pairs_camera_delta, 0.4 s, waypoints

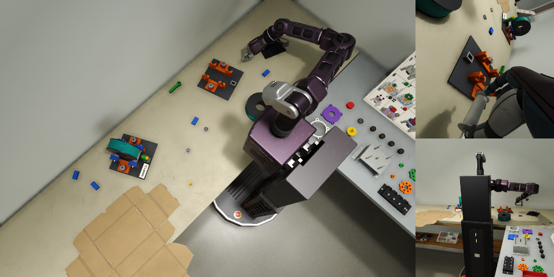R 209 -416 1378, -29 -5 95, -72 67 -19, 35, tips 13 7 105, 12 71 105, 5 38 53, -9 35 48, -18 35 43. Base. Camera 1305, -1 -29 -96

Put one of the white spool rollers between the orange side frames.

position x=-72 y=+65 z=-5 rotation rx=-0.4 ry=-3.7 rz=-11.2 grip=-15 thumb thumb_x=+0 thumb_y=+20 thumb_z=-2 index index_x=+2 index_y=-19 index_z=-2 middle middle_x=+0 middle_y=+0 middle_z=+0 ring ring_x=+0 ring_y=+1 ring_z=-1 little little_x=+1 little_y=+0 little_z=+1 | base forward=+0 left=+0 turn_left=+0.0
